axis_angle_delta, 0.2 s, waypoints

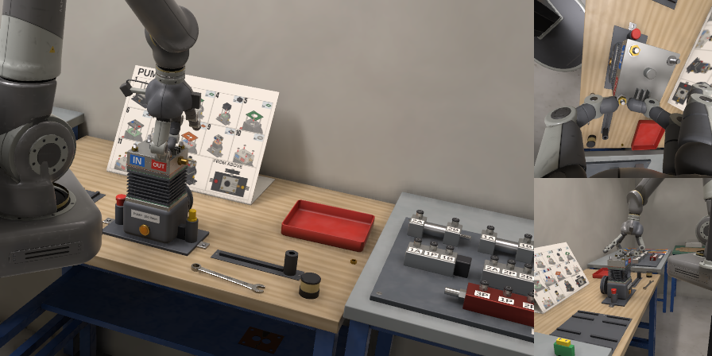R 392 212 1001, 7 15 -99, 61 78 16, 12, tips 0 -19 158, 30 116 165, 0 17 160, -30 122 159. Base. Camera -183 -1186 1596, 47 79 -39, 88 -47 9

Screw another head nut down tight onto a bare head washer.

position: -0.1 0.1 0.0; rotation: 0.43 0.09 -0.90 0.4; gripper: 1.3; thumb: 0.0 -0.1 0.0; index: 0.0 0.5 -0.5; middle: 0.0 0.0 0.0; ring: 0.0 0.3 -0.3
base: 0.0 0.0 0.0
